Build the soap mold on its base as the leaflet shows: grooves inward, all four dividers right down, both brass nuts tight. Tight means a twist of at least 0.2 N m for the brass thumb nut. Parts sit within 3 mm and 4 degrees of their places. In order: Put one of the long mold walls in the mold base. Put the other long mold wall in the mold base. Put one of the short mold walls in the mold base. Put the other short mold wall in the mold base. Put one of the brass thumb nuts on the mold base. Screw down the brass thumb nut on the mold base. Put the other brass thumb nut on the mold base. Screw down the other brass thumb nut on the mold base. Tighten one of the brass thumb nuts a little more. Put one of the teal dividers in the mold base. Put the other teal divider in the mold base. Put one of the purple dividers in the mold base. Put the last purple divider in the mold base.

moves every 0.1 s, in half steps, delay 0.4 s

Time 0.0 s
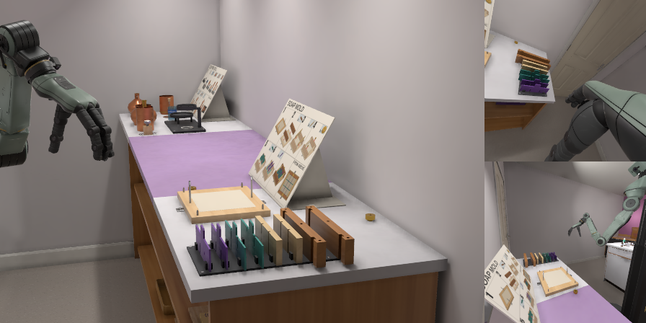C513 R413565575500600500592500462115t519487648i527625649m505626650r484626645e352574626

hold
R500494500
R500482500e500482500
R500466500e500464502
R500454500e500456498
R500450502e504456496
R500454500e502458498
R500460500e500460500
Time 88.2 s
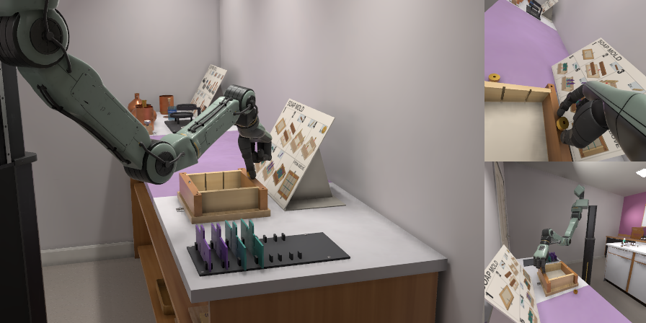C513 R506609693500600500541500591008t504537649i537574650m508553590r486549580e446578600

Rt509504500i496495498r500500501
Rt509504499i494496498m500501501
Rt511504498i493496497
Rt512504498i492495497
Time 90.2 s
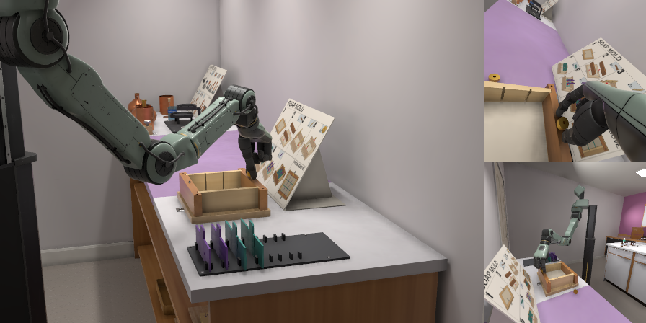C513 R506609693500600500541500591006t502538649i539573650m508554593r486548582e446578600

Rt509504500i495496498
Rt510504498i494496497
Rt511504498i493496497
Rt512505498i493495498
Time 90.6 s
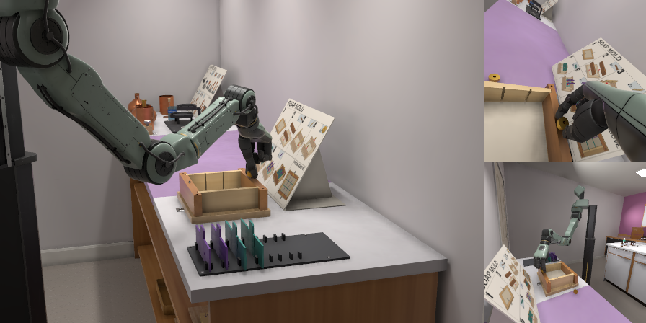C513 R506609693500600500541500591000t504543648i535568651m508554593r486548582e446578600

Rt512506498i493493498
Rt511508498i494492498
Rt509509498
Rt504499500i498501500
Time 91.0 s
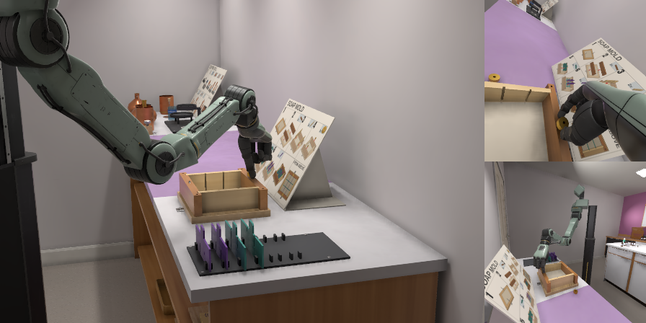C513 R506609693500600500541500591006t509538648i530573650m508554593r486548582e446578600

Rt502496500i499504500
Ri500504499
Rt494497499i505502499
Rt487502500i512498500
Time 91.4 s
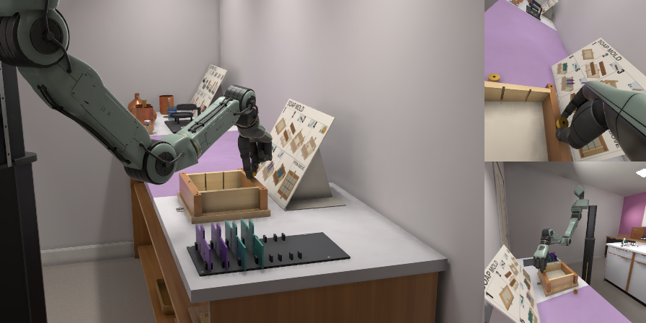C513 R506609693500600500541500591011t519535649i521576651m508554593r486548582e446578600

Rt482507499i516494500
Rt486509500i514492500
Rt494509500i505492500
Rt503509500i498491499
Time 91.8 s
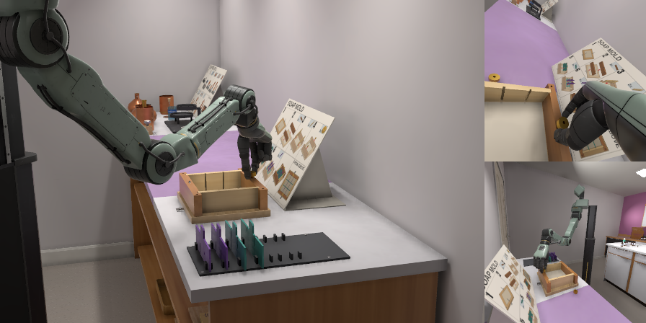C513 R506609693500600500541500591016t520532649i522580650m508554593r486548582e446578600

Rt508510499i494490498
Rt509506500i495493498
Rt508504500i496495498
Rt509504500i495495498
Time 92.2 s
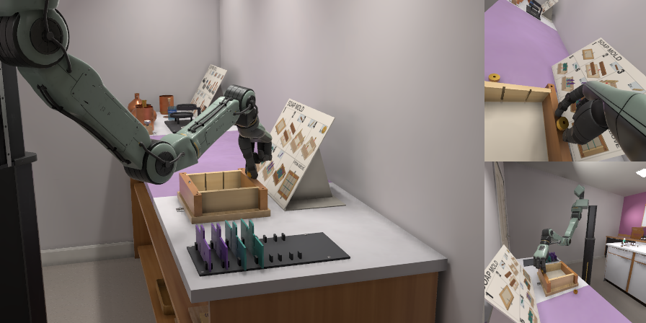C513 R506609693500600500541500591004t501540649i539572651m508554593r486548582e446578600

Rt510504499i494496498
Rt511504498i493496497
Rt512504498i493495497
Rt512506498i493494498
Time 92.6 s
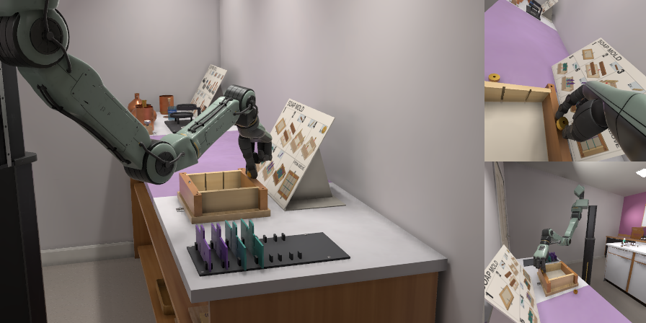C513 R506609693500600500541500591000t505542649i535569651m508554593r486548582e446578600

Rt512507498i494493498
Ri496492498
Rt505500499i497500499
Rt503497499i498503499
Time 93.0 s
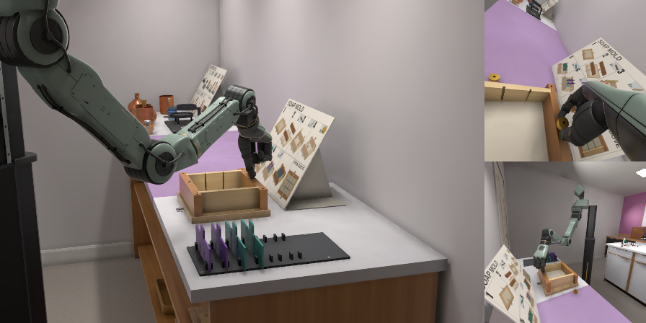C513 R506609693500600500541500591007t511538649i529574651m508554593r486548582e446578600

Rt502496500i499504500
Rt497497500i502503500
Rt489500500i509500500
Rt483505500i515495500
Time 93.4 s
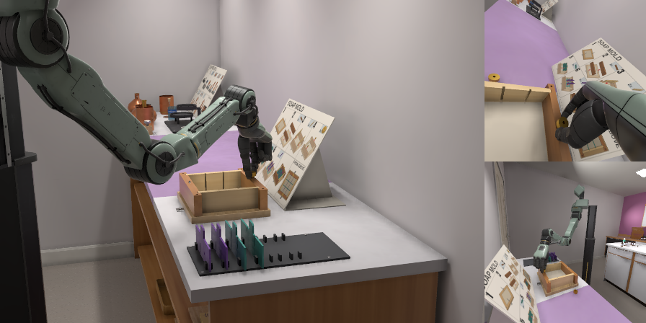C513 R506609693500600500541500591011t520535649i521577651m508554593r486548582e446578600

Rt484509500i516491500
Rt491509500i509491500
Rt500509500i500491499
Rt507509499i495491498
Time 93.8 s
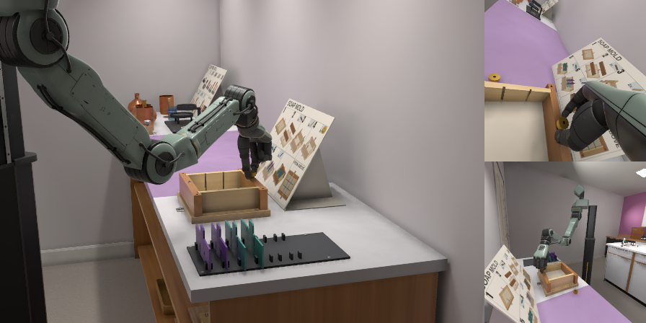C513 R506609693500600500541500591016t517532648i524580650m508554593r486548582e446578600

Rt508509499i494491498
Rt508505500i496495499
Rt508504500i495495498
Rt510503499i495496497
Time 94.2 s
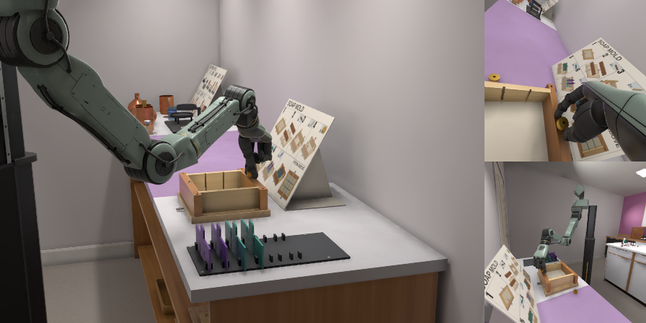C513 R506609693500600500541500591001t502541649i538569650m508554593r486548582e446578600

Rt511504498i494496497
Rt512504498i493496497
Rt512505498i492495498
Rt512507498i493493498
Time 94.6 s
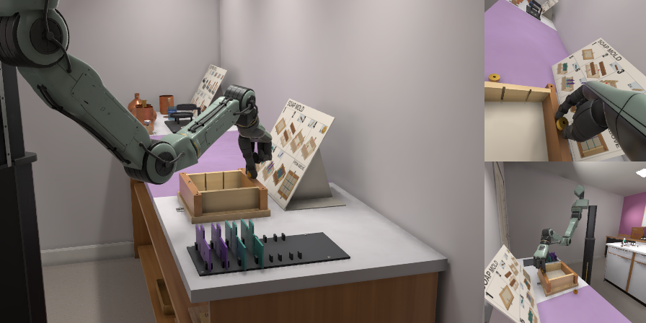C513 R506609693500600500541500591001t505542649i535569651m508554593r486548582e446578600

Rt511508498i495492498
hold
Rt503498500i498501500
Rt502495500i499504500
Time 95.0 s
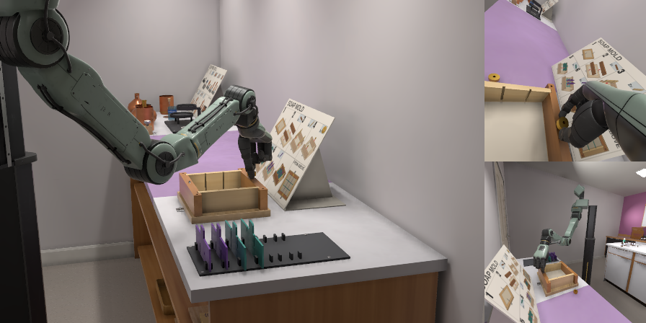C513 R506609693500600500541500591009t513537649i527575650m508554593r486548582e446578600

Rt499496500
Rt493498499i506502499
Rt485503500i513497500
Rt483508500i517493500
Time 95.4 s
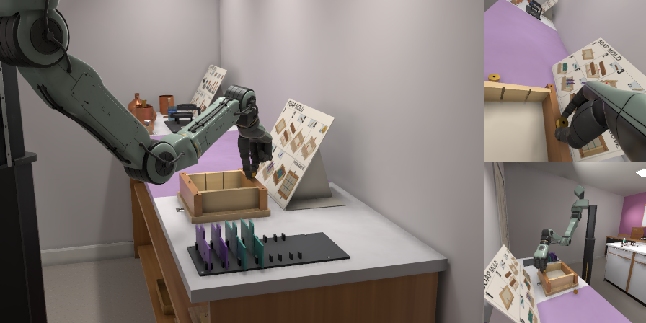C513 R506609693500600500541500591012t521535649i521577651m508554593r486548582e446578600

Rt488510500i512491500
Rt497509499i504491499
Rt504509499i496491498
Rt507509499i494491498
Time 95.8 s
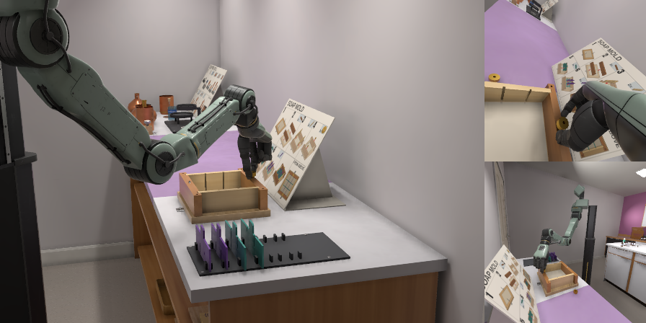C513 R506609693500600500541500591016t513532648i527579651m508554593r486548582e446578600

Rt508505500i495494498
Ri496495498
Rt509504500i495496498
Rt510504499i494496498
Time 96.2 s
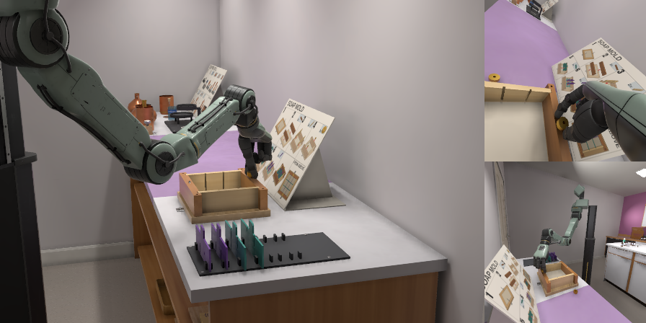C513 R506609693500600500541500591000t504542648i537568650m508554593r486548582e446578600

Rt511504499i493496498
Rt512505498i493495498
Rt512506497i493494497
Rt512508497i494492497
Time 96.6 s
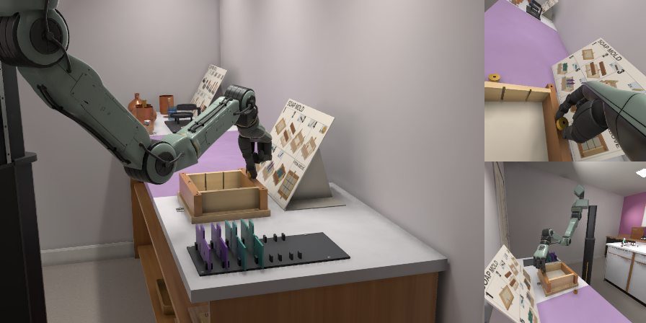C513 R506609693500600500541500591002t506541649i534570650m508554593r486548582e446578600

hold
Rt505500500i498500500
Rt503497500i499503500
Rt501496500i499504500
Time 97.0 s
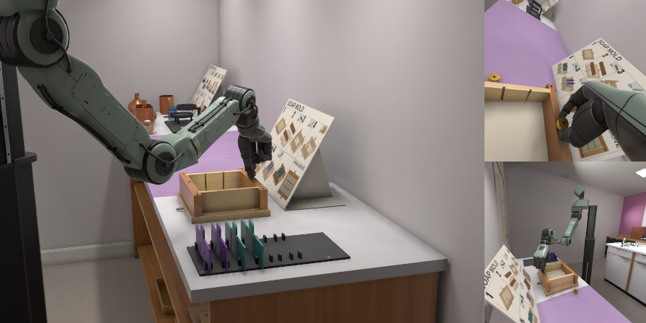C513 R506609693500600500541500591009t514536649i526575651m508554593r486548582e446578600

Rt495497500i503502500
Rt488501500i511499500
Rt483506500i516494500
Rt485509500i515492500
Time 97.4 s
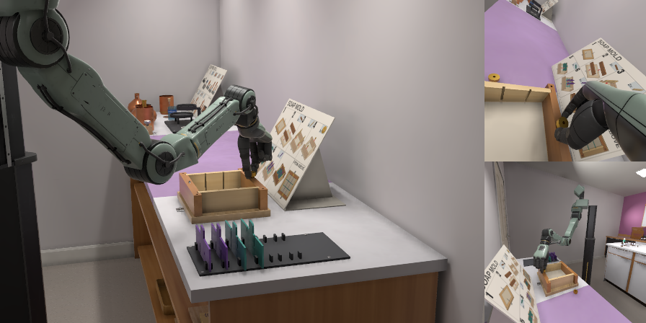C513 R506609693500600500541500591013t521534649i521578651m508554593r486548582e446578600

Rt493509499i507492499
Rt502509499i499491498
Rt507509499i494490498
Rt508506500
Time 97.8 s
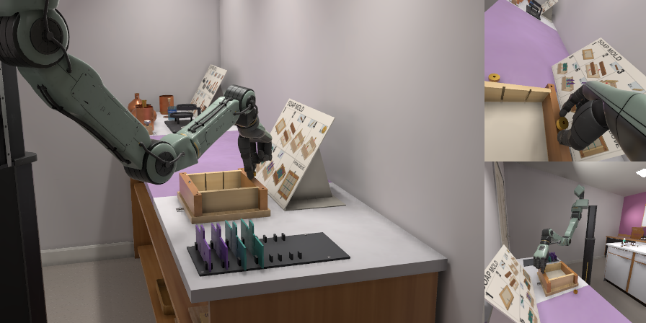C513 R506609693500600500541500591014t510533649i532578651m508554593r486548582e446578600

Ri495495499
Rt508504500
Rt509504499i494496497
Rt511504498i494496497
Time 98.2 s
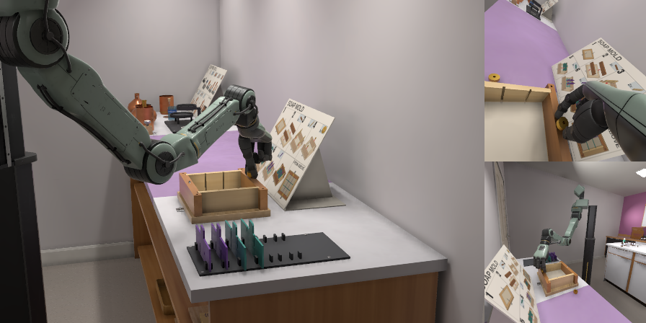C513 R506609693500600500541500591000t504543648i537568650m508554593r486548582e446578600

Rt512504498i492496497
Rt513506498i493494498
Rt512507498i493493498
Rt510509498
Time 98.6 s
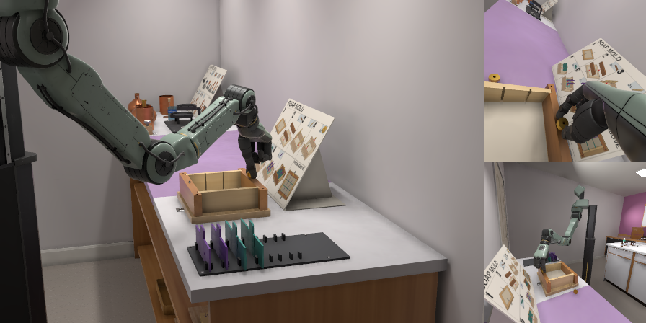C513 R506609693500600500541500591002t506541649i534570651m508554593r486548582e446578600

Rt506500500i497500500
Rt503498500i499502500
Rt502496499i499504499
Rt498497499i501503499
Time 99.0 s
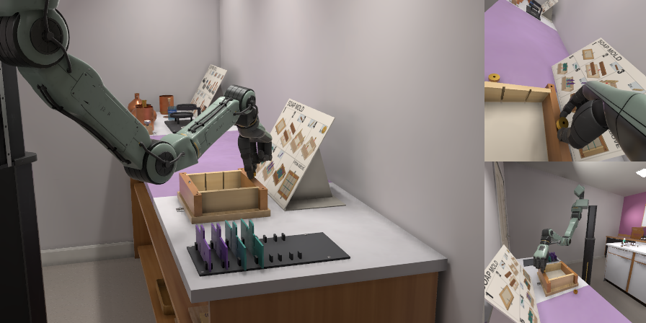C513 R506609693500600500541500591010t516536649i524576651m508554593r486548582e446578600

Rt491499500i507501500
Rt484504500i514496500
Rt483508500i516492500
Rt489509500i510491500
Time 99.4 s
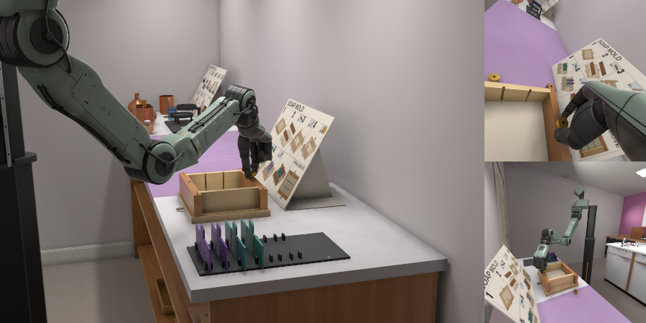C513 R506609693500600500541500591014t521533649i521579651m508554593r486548582e446578600

Rt498509500i502491499
Rt506510499i496490498
Rt508509499i494491498
Rt508505500i495494499
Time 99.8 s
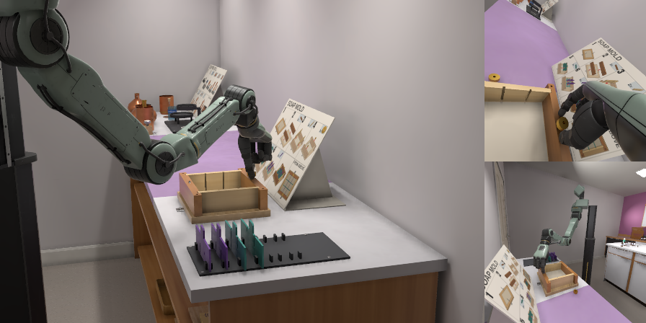C513 R506609693500600500541500591011t506535648i535576651m508554593r486548582e446578600

Rt508504500i495495498
Rt509504499i495495497
Rt511504499i494496497
Rt512504498i493495497
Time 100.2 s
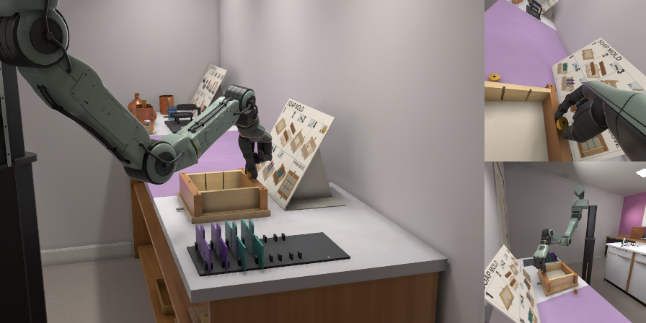C513 R506609693500600500541500591000t504543648i536568650m508554593r486548582e446578600

Rt513505498i493495498
Rt512507498i493493498
Rt510508498i494492498
Rt509509498
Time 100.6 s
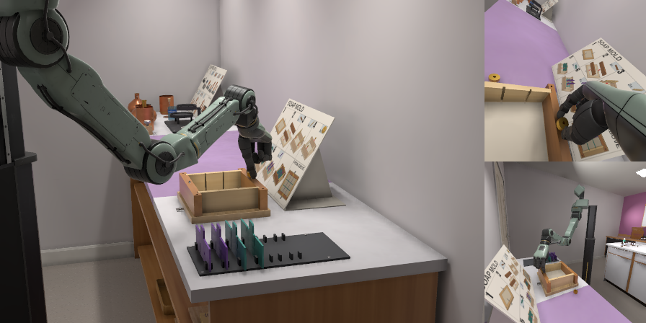C513 R506609693500600500541500591004t507540648i532572650m508554593r486548582e446578600

Rt504499500i498501500
Rt502496500i500504500
Rt500495499
Rt494497499i505502499
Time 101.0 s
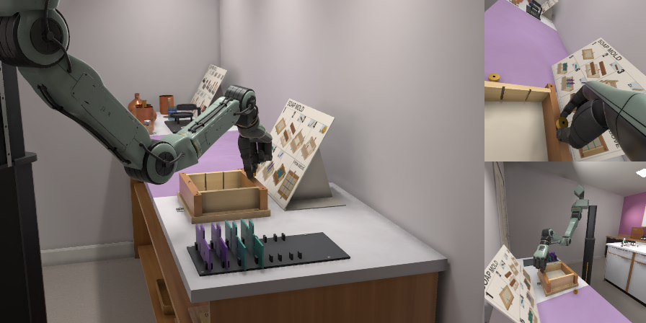C513 R507609693500600500541500591010t518536649i523576651m508554593r486548582e446578600

Rt487502500i512498500
Rt483507500i516494500
Rt485509500i513492500
Rt494509500i505491499
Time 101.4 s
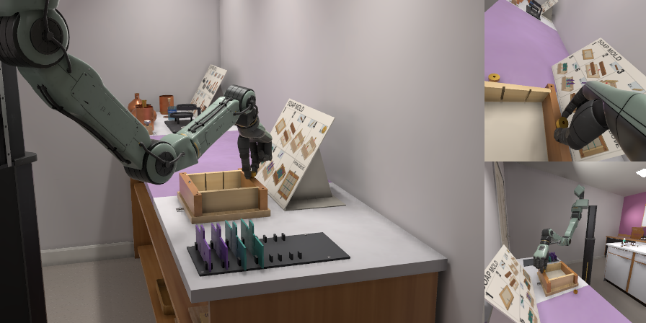C513 R506609693500600500541500591015t521532649i521579651m508554593r486548582e446578600

Rt503509500i498491499
Rt508510499i494490498
Rt509506500i495494499
hold
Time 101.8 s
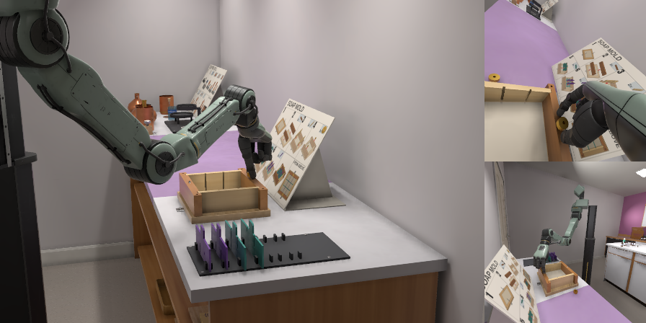C513 R506609693500600500541500591008t503537649i538574651m508554593r486548582e446578600

Rt509504500i495495498
Rt510504499i494496497
Rt511504498i493496497
Rt512505498i493495497
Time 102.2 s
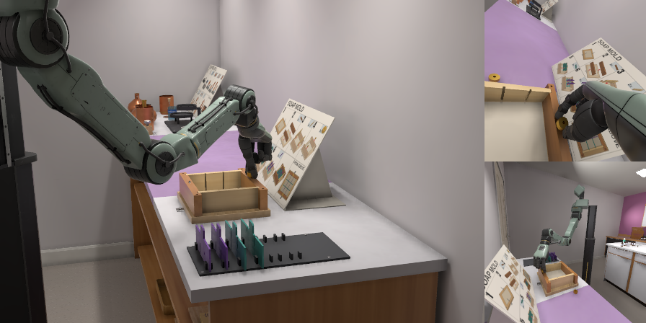C513 R506609693500600500541500591000t504543649i536568651m508554593r486548582e446578600

Rt512506498i493494498
Rt511507498i493493498
Rt510509498
Rt505500499i497500499
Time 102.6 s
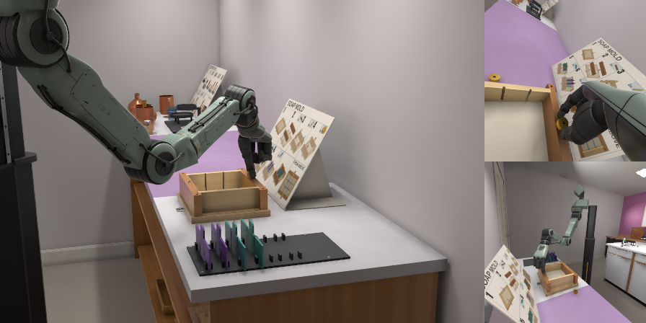C513 R506609693500600500541500591006t509539649i531572651m508554593r486548582e446578600

Rt503497499i499503499
Rt501495499i499504499
Rt497497500i503503500
Rt489500500i509500500
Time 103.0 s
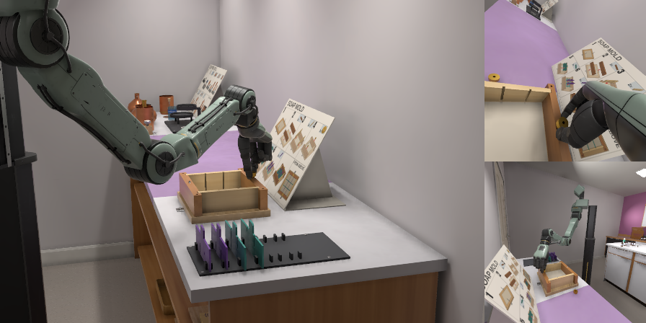C513 R506609693500600500541500591011t519536649i521576651m508554593r486548582e446578600

Rt483505500i515495500
Rt484509500i515491500
Rt491509500i509491500
Rt500509500i500492499
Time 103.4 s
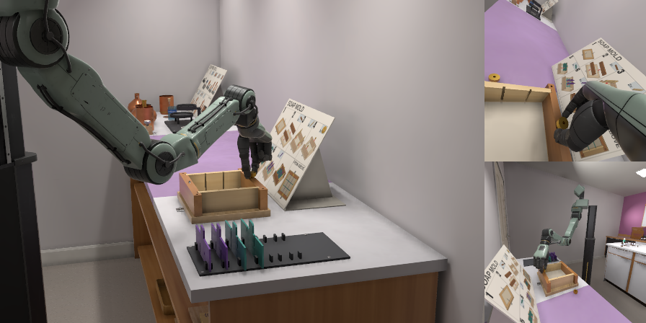C513 R506609693500600500541500591017t521531648i521580650m508554593r486548582e446578600

Rt506510499i495491498
Rt508509499i494491498
Rt508505500i496494499
Rt509504500i496495498
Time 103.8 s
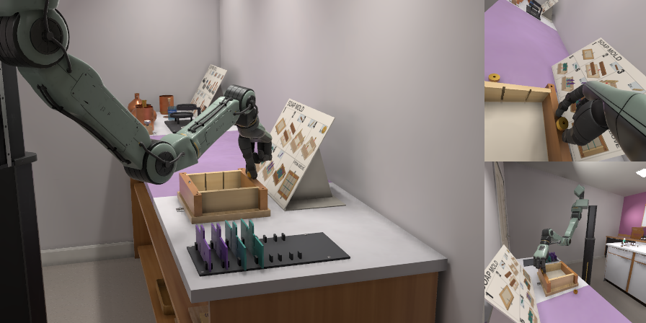C513 R506609693500600500541500591008t503537649i538573650m508554593r486548582e446578600

Rt510503500i495496498
Rt511504499i494496498
Rt511504498i492496497
Rt512505497i492495497
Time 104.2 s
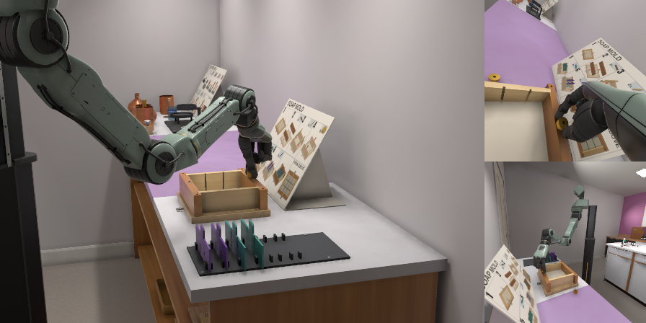C513 R506609693500600500541500591000t504543648i536568651m508554593r486548582e446578600

Rt512507497i493493497
Rt511508498i495492498
hold
Rt504498500i498502500
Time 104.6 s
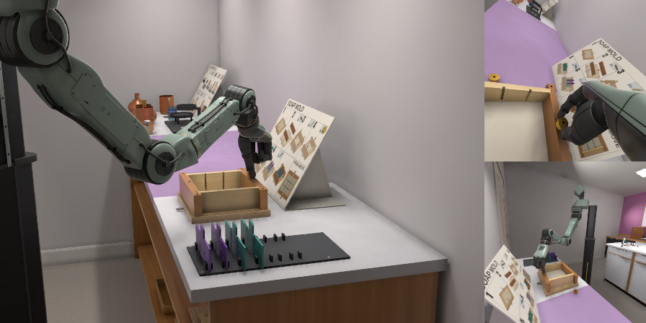C513 R506609693500600500541500591006t510538649i530573651m508554593r486548582e446578600

Rt502496500i499504500
Rt499496500i500504500
Rt492498500i506501500
Rt485503500i513497500
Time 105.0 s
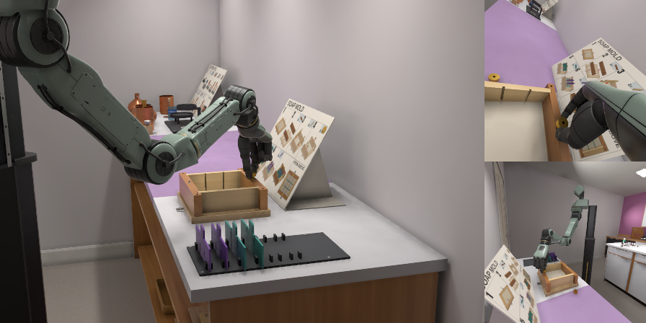C513 R507609693500600500541500591011t520535649i521576651m508554593r486548582e446578600

Rt483508500i516493500
Rt488509500i512491500
Rt497509499i504492499
Rt504509499i497491498
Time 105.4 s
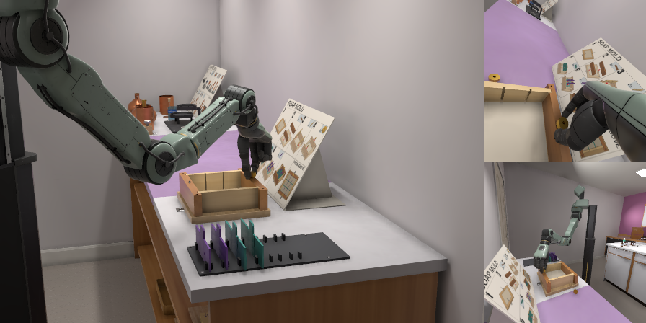C513 R506609693500600500541500591017t519531649i522580651m508554593r486548582e446578600

Rt508509499i494491497
Rt508505500i495494498
Rt508504500
Rt509504499i495495498
